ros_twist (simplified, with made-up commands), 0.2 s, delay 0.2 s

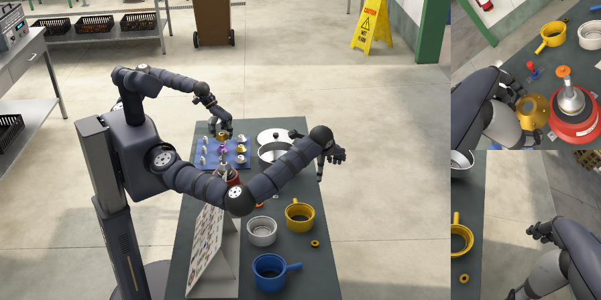R 537 -480 364, 0 0 -100, 87 50 0, 96, tips 15 -12 123, 21 106 124, 4 106 125, -13 107 122, -28 104 102. L 445 108 235, -19 -17 -97, -64 77 -1, 36, tips 15 -12 125, 15 -84 125, 6 -44 68, -10 -41 61, -21 -40 55. Base. Camera -337 -1480 1336, 37 74 -55, 87 -49 -7

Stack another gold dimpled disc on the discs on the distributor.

right_twist: {linear: {x: 0.000, y: 0.000, z: 0.000}, angular: {x: 0.00, y: 0.00, z: 0.00}}
right_gripper: {position: 0.096}
right_thumb: {thumb_x: 0.000, thumb_y: 0.000, thumb_z: 0.000}
right_index: {index_x: 0.000, index_y: 0.000, index_z: 0.000}
right_middle: {middle_x: 0.000, middle_y: 0.000, middle_z: 0.000}
right_ring: {ring_x: 0.000, ring_y: 0.000, ring_z: 0.000}
right_little: {little_x: 0.000, little_y: 0.000, little_z: 0.000}
left_twist: {linear: {x: -0.063, y: -0.125, z: -0.054}, angular: {x: -0.02, y: -0.02, z: -0.31}}
left_gripper: {position: 0.022}
left_thumb: {thumb_x: 0.000, thumb_y: 0.000, thumb_z: 0.000}
left_index: {index_x: 0.000, index_y: 0.000, index_z: 0.000}
left_middle: {middle_x: 0.000, middle_y: 0.000, middle_z: 0.000}
left_ring: {ring_x: 0.000, ring_y: 0.000, ring_z: 0.000}
left_little: {little_x: 0.000, little_y: 0.000, little_z: 0.000}
cmd_vel: {linear: {x: 0.000, y: 0.000}, angular: {z: 0.00}}
